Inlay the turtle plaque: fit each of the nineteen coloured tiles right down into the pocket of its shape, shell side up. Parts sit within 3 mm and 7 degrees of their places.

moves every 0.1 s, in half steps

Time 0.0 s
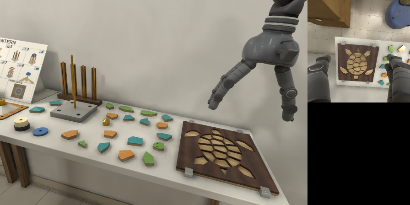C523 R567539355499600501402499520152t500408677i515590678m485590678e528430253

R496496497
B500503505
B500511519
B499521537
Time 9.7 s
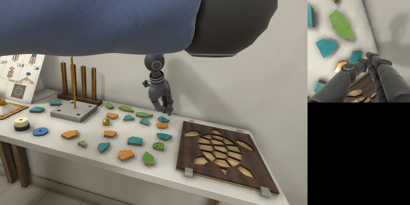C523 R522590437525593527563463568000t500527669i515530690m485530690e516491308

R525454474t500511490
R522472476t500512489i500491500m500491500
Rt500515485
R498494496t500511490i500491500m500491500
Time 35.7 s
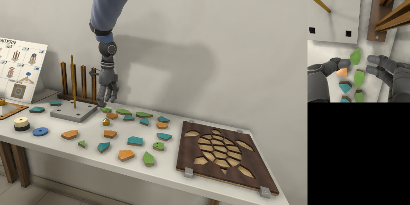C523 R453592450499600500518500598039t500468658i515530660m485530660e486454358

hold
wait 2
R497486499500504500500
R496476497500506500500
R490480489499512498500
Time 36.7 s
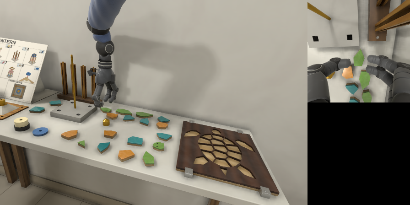C523 R451592448499600499531501595039t500468658i515530660m485530660e487454357

hold
hold
hold
hold
R499498498
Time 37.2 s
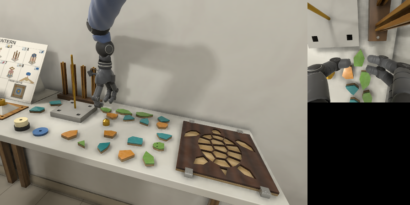C523 R451592448499600500531501595039t500468658i515530660m485530660e487455357

hold
R499498498
hold
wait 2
R496506497
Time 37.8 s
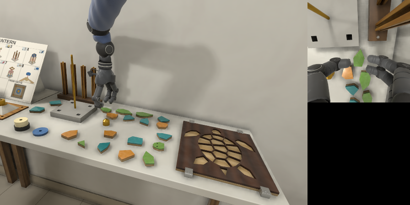C523 R451592448499600500531501595039t500468658i515530660m485530660e487455357

R496516497
R498522496502502499500
R499522498
R498516496
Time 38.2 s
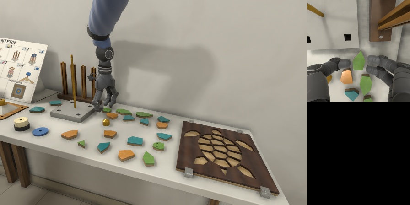C523 R451598448500600500532500595039t500468658i515530660m485530660e487457358

R497508499
R497502499
hold
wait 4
R498494496
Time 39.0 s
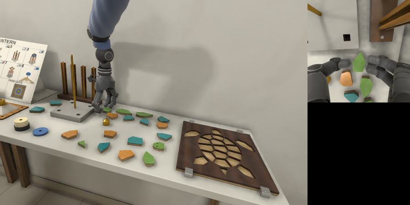C523 R451599448500600500532500595039t500468658i515530660m485530660e487458359

hold
hold
hold
R497496499t500508500i500491500m500492500
Rt500501500i500499500m500499500
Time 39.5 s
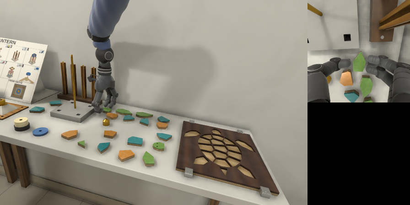C523 R451598448500600500531500595036t500470659i515529660m485529660e487458358

Rt500502499i500498499m500498499
Rt500502500i500495500m500495500
Ri500495500m500495500
Rt500503500i500495500
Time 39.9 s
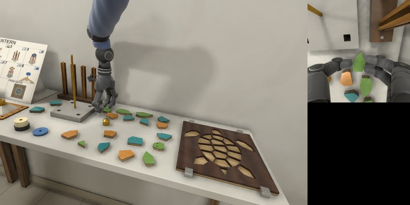C523 R451598448500600500531500595028t500473659i515523660m485524660e487458359

Rt500499500i500499500m500500501
Rt500501499m500499499
Rt500502499i500499499m500498499
Rt500503499i500498499m500497499
hold
Rt500503499i500498500m500496499
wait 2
R498484496
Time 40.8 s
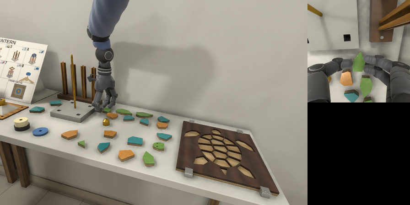C523 R451598448500600500531500595026t500474659i515521660m485523660e487457359

R500470496500498500500
R511454490500490500500
R528446480500480500500
R557452461500470500500
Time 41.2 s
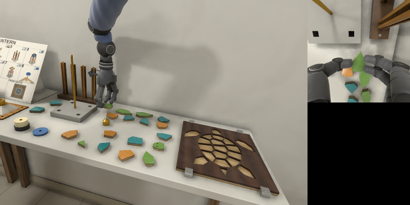C523 R453592447500600501527500596026t500474659i515521660m485523660e489454353

R580468445498464501500
R594484438497458499500
R598494437499454498500e548526425
R598498437499450498500
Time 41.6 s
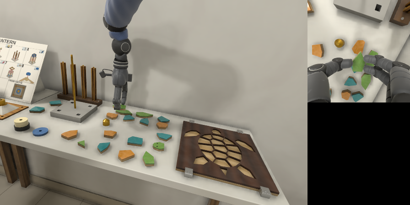C523 R471586436499600500498500600026t500474659i515521660m485523660e500456336

R594498436499450498500
R587496442499452498500
R579496448498456496500
R576496450498458496500
